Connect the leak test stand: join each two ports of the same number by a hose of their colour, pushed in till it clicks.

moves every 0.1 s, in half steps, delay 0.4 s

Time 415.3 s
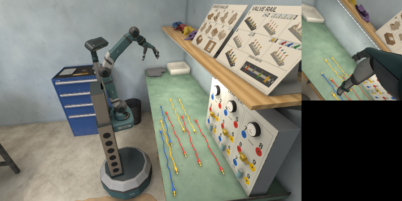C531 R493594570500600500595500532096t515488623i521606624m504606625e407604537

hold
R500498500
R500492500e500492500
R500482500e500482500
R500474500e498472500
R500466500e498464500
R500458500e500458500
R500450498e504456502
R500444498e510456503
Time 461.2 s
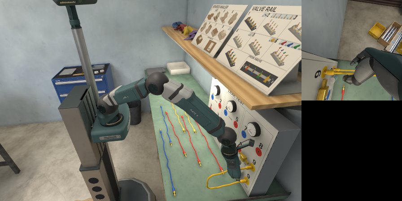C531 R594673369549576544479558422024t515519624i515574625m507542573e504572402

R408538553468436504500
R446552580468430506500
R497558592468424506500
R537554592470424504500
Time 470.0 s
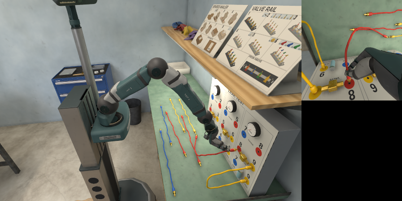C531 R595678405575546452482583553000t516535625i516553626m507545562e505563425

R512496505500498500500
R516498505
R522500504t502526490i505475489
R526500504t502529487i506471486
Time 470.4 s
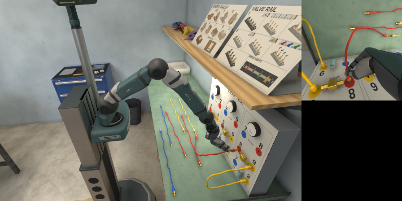C531 R596677405575546452482583553000t516535625i516553626m507545562e505564425

R526502504t502533485i506468483
R528500504t503537482i507466480
R532500506t504540479i508463477
R534500506t504542478i508461475
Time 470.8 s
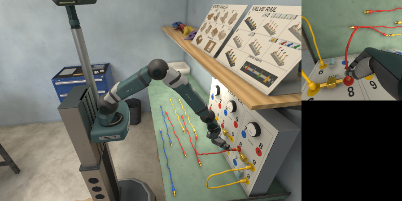C531 R599676405575546453482583553000t516535625i516552626m507545562e506565425

R532500504498496498500
R524500504
hold
hold
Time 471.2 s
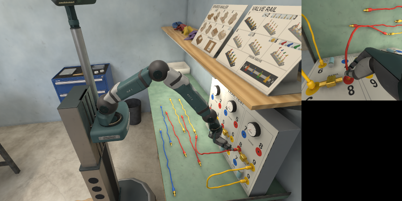C531 R600677406574547453481583553000t517535625i517552626m507545562e507567425

hold
R516498503t504540479i508462476
R508498503500500496500t502529487i505473486m500499503
R502498504t499506496i500499497m500498507
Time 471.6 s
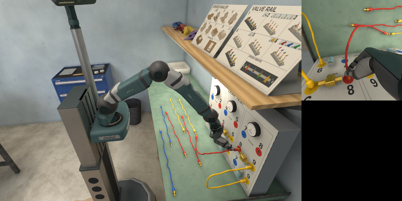C531 R601677406575547453480583553000t517535625i517552626m507545562e507568425

R495494508500498498500t499488499i499518499m500499507
R484486523498494500500t498485499i498521499m500499508
R469480540502498500500t498484501i498520500
R460480555516518497500t499493500i499508500
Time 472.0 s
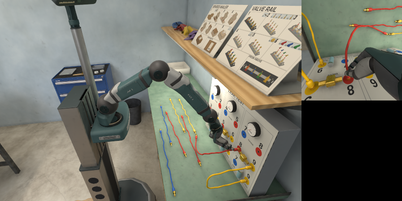C531 R601677406575547453481583553000t517535625i517552626m507545563e507567425

R458486563532542494500i500501500m500501502
R461494567540556493500
R465500567544560493500
R467508567546562493500
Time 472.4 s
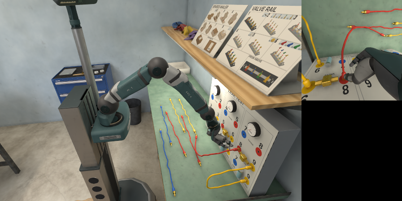C531 R598674410576546454481583553020t515523624i515572625m507543573e504562427

R471514564548562495500
R472520562548562497500
R474524562548562497500
R474526560548560497500
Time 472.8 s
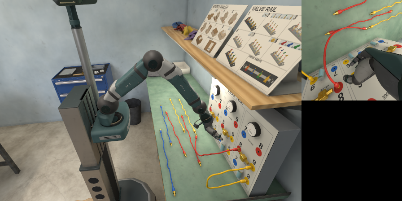C531 R590672421563554444503570572023t515521624i515573625m507544574e500556433

R474528558548560499500
R476530556550560498500
R476534552550560498500
R476534550550560500500
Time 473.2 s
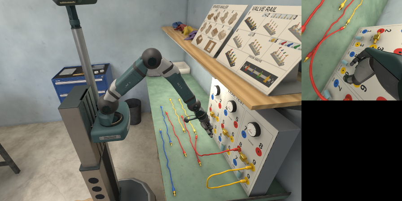C531 R582676435537574443545539580023t515521624i515573625m507544574e499556437

R476536550550558502500
R475538548550558500500
R475542544552558500500
R477546542552558502500
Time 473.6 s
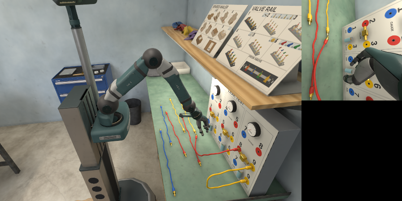C531 R576683446517590461577513563023t515521624i515573625m507544574e500557441

R479550538552558504500
R480554531552556504500
R482556527548552503500
R485556519538542503500
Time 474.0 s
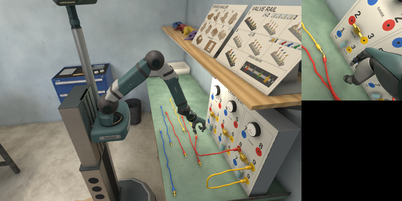C531 R571690457506599491596497528023t515521624i515573625m507544574e502561444

R489552513528528502500
R494542506514514501500
R496530504
R500516502
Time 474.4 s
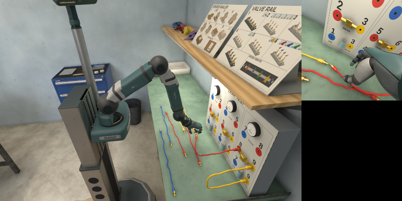C531 R567701465507597525599497487023t515521624i515573625m507544574e507569447

R500508500
hold
hold
hold
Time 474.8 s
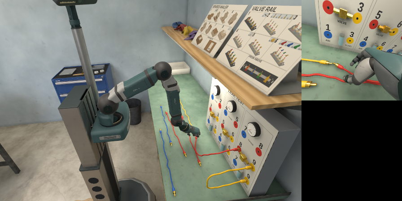C531 R565709467509593536597500474023t515521624i515573625m507544574e511577449

R506502506502500500500t500504500i500496500
R515506513
R526512522504500498500t500504500
R530516526504500498500t500503500i500496500
R528526524504500500500t500503500
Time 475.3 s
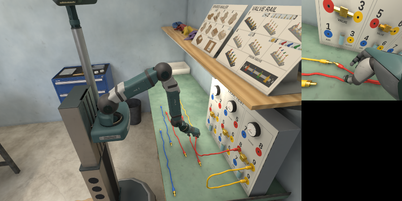C531 R565710468509593536597500474023t515521624i515573625m507544574e512577449

R521536519t500503500i500496500
R513536511502500500500t500500501i500499500
R504528504t501508498i501492498m500500499
R494516500t500502500i500499500m499500500
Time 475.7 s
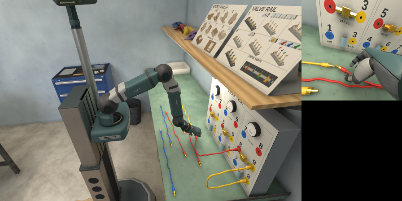C531 R570712472510592538597500474016t515525624i515569625m507544574e513580451

R488508503t501512497i501489497m500500498
R486502505500498498500t500497501i500503501m500499500
R486502505t500503500i500498500m500500499
R486502503500498500500t499494502i499506502m500500501
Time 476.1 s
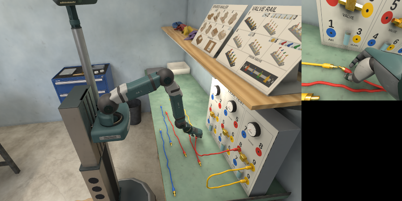C531 R573718474510591539597501474011t515528624i515565625m507544574e515587452

R486502503
R494502498i499504501
R501504492500502500500t500499500
R501504484500504500500
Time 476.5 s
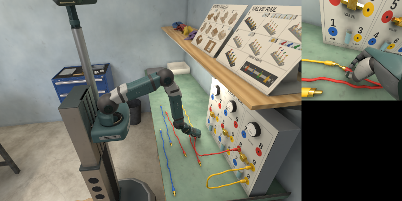C531 R571718475511591539597500475004t516533623i516561624m506544573e515587453

R496506478500504500500
R494508478500504500500i500499500
R495512482500504500500
R497512488
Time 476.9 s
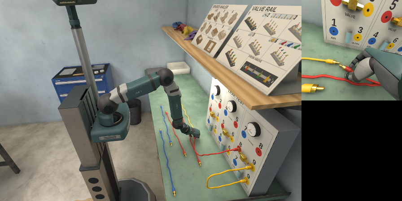C531 R569718475510591539597500475010t515529625i515565625m506544574e515587453

R500512494
hold
R500506500
hold
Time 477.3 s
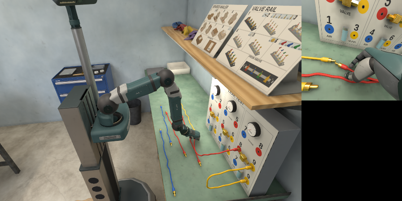C531 R568720471511591539596500472010t515529624i515565626m507544574e516588451

Rt499499500
Rt499505500i500494500
hold
R500506498500502500500i501494500
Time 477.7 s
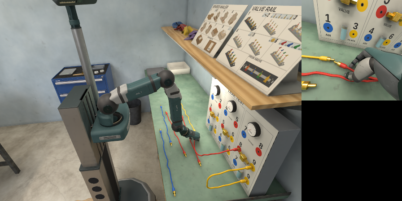C531 R568720470512591539596500472010t516529624i515564626m507544574e516588451

R498508498508508497500t499505500i501493500
R500508498516514495500t499505500i501494500
R498508496525524490500t499506500i501493500
R496510494533530488500t500506500i501493499
R494512494539530483500t499507499i501493498
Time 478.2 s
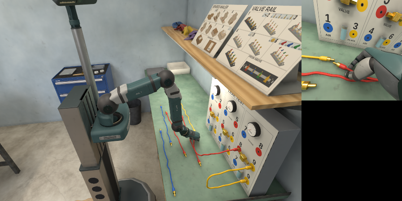C531 R568720470512591539596500471004t516532625i516559626m507544574e516588451

R494514496541528479500t500505498i501495498
R494514496540526475500t500511497i501491497m500500499
R494514496540522475500t500516495i502488496m500500497
R496514496534516477500t500518494i502487495
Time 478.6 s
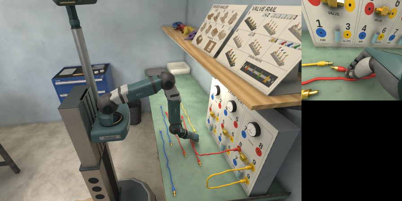C531 R568720470524583551590500457000t516536626i516555626m506544574e517592450

R498512498525510482500m500500497
R500508498513506489500m500500497
R500506500506502496500t500518495m500500497
Rm500500497
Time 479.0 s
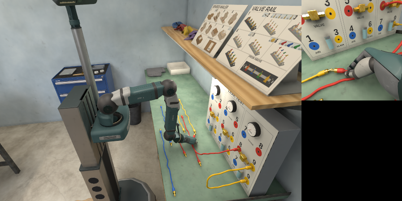C531 R567721470546561565581501442000t516534626i517552626m506544573e519604450

Rm500500497
R502502498t501520493i504481492m500500497
R502490498t502531486i506469485m500500497
R502472494500502500500t505541478i509459476m500501498
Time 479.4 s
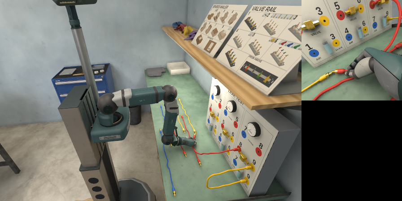C531 R567721470553549569579501438000t516536625i516554626m507544569e520611451

R503440482502504502500t503535483i507464481m500501498
R504416468504510506500t502529488i505472487m500501497
R506410445507516512500t501525490i504476489
R509418429509520513500t501523491i504477490m500500499
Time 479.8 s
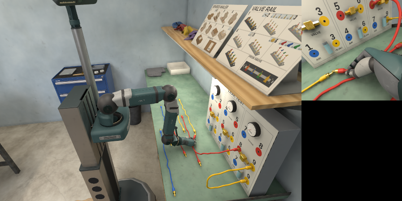C531 R567721470553549569579502438000t516537626i516555626m507544565e520610450

R510428415511524513500t501525490i504475489
R510434409511526513500t502529488i505471487
R511438403511526513500t501525490i504475489
R511440401511528513500
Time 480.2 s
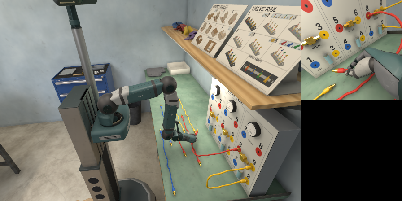C531 R568705463556549567574507433000t516537626i517554626m507545562e518593446

R511442401511528513500
R513442401511526511500t502529488i505472487
R513440401511526511500t501528488i504473487
R511440401511526511500t501523491i504477490
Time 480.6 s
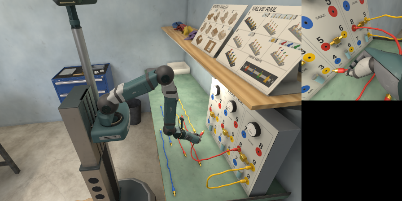C531 R570691445562550560560519422000t516536626i516553626m507545562e512575435

R511440401511526511500t501525490i504476489
R511442401511526511500
R511442399513528511500t502529488i505472487
R513440399513528509500t501525490i504475489
